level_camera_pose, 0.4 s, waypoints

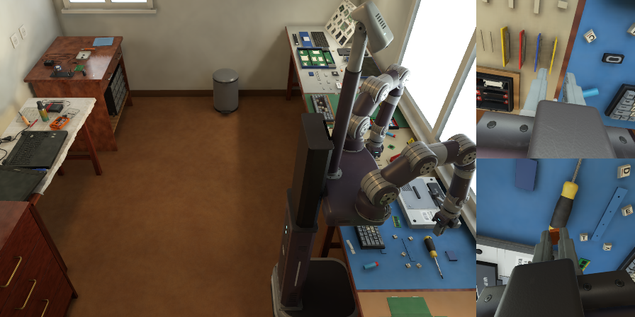R 865 1330 1038, 1 100 0, -90 1 -44, 13. L 681 1335 1486, -1 100 -1, 2 -1 -100, 25. Base. Camera 1435, 0 66 75, 100 0 0
R716833510501600500410501456013 L670834621499600499502499400025 B500500500

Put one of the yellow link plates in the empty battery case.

R695833508500600500400500498000 L670835622
